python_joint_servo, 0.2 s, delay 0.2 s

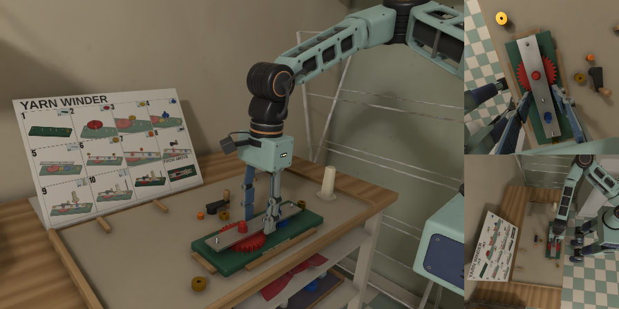R joints 37 69 75 123 100 -67 -8, 400 143 65, 0 1 -100, 100 1 0, 52. Torso joints 422. Base. Camera -2 589 416, 70 -63 -34, -66 -75 4
arm.servo_j([0.638, 1.210, 1.317, 2.154, 1.753, -1.164, -0.148])
arm.gripper.move(0.052)
torso.move(0.422)
base.move(0.000, 0.000, 0.000)

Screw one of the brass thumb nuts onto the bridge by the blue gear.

arm.servo_j([0.653, 1.199, 1.368, 2.140, 1.795, -1.204, -0.234])
